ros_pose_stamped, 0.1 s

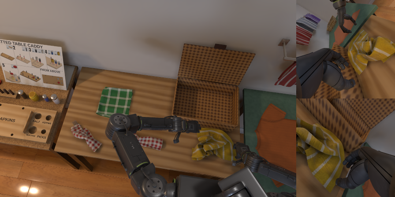R 387 -216 80, 0 0 -100, 99 12 0, 37, tips 13 14 105, 18 64 105, 3 64 105, -11 64 102, -23 67 92. L 453 45 145, 26 -3 -97, -12 99 -6, 35, tips 12 -16 104, 18 -63 105, 4 -63 105, -11 -63 102, -23 -65 91. Base. Camera -29 219 1420, 45 6 -89, 15 -99 1
right_pose: {position: {x: 0.3870, y: -0.2161, z: 0.0798}, orientation: {x: -0.662, y: -0.750, z: 0.001, w: 0.002}}
right_gripper: {position: 0.0367}
right_thumb: {thumb_x: 0.0126, thumb_y: 0.0145, thumb_z: 0.1046}
right_index: {index_x: 0.0176, index_y: 0.0638, index_z: 0.1051}
right_middle: {middle_x: 0.0035, middle_y: 0.0637, middle_z: 0.1049}
right_ring: {ring_x: -0.0109, ring_y: 0.0644, ring_z: 0.1024}
right_little: {little_x: -0.0230, little_y: 0.0665, little_z: 0.0922}
left_pose: {position: {x: 0.4528, y: 0.0451, z: 0.1447}, orientation: {x: -0.065, y: 0.989, z: -0.022, w: 0.130}}
left_gripper: {position: 0.0349}
left_thumb: {thumb_x: 0.0124, thumb_y: -0.0155, thumb_z: 0.1043}
left_index: {index_x: 0.0179, index_y: -0.0628, index_z: 0.1049}
left_middle: {middle_x: 0.0036, middle_y: -0.0632, middle_z: 0.1052}
left_ring: {ring_x: -0.0105, ring_y: -0.0634, ring_z: 0.1021}
left_little: {little_x: -0.0233, little_y: -0.0653, little_z: 0.0914}
base: {forward: 0.0000, left: 0.0000, turn_left: 0.000}

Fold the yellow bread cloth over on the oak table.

right_pose: {position: {x: 0.3890, y: -0.2165, z: 0.0712}, orientation: {x: -0.663, y: -0.748, z: 0.001, w: 0.002}}
right_thumb: {thumb_x: 0.0128, thumb_y: 0.0145, thumb_z: 0.1042}
right_index: {index_x: 0.0176, index_y: 0.0639, index_z: 0.1051}
right_middle: {middle_x: 0.0035, middle_y: 0.0638, middle_z: 0.1048}
right_ring: {ring_x: -0.0109, ring_y: 0.0645, ring_z: 0.1024}
right_little: {little_x: -0.0231, little_y: 0.0667, little_z: 0.0922}
left_pose: {position: {x: 0.4669, y: 0.0124, z: 0.1246}, orientation: {x: -0.049, y: 0.985, z: -0.011, w: 0.166}}
left_gripper: {position: 0.0352}
left_thumb: {thumb_x: 0.0126, thumb_y: -0.0149, thumb_z: 0.1043}
left_index: {index_x: 0.0179, index_y: -0.0624, index_z: 0.1048}
left_middle: {middle_x: 0.0036, middle_y: -0.0628, middle_z: 0.1052}
left_ring: {ring_x: -0.0105, ring_y: -0.0632, ring_z: 0.1021}
left_little: {little_x: -0.0233, little_y: -0.0650, little_z: 0.0914}
